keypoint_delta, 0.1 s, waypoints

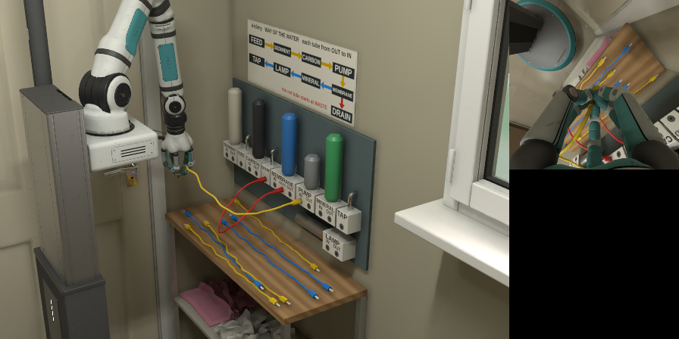R -257 908 2203, 2 99 11, 96 -5 28, 6, tips 0 -10 145, 9 -3 143, 6 9 146, -7 11 145, -12 -5 145. Base. Camera 1956, 0 38 93, 100 1 0

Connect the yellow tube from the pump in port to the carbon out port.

R503500503489504500543495507t500529476i467510469m477468462r522468465l536513466 B500500500
